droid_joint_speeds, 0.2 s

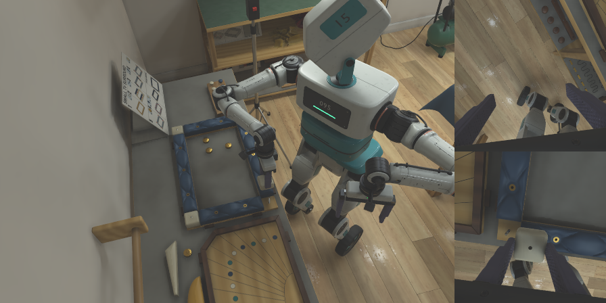R joints 84 24 -80 106 -94 99 111, 405 -57 111, 1 0 -100, -49 -87 0, 56. L joints 118 76 -102 129 105 -97 90, 327 309 177, 0 0 -100, 60 -80 0, 128. Torso joints 347. Base. Camera 963 508 1242, -37 -53 -76, -74 66 -10

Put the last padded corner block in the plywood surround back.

[0.02, -0.35, -0.05, -0.43, -0.06, -0.03, -0.08, 0.64, -0.01, 0.01, 0.00, -0.01, -0.01, 0.00, -0.02, 0.00, 0.000, 0.000, 0.000, 0.00]
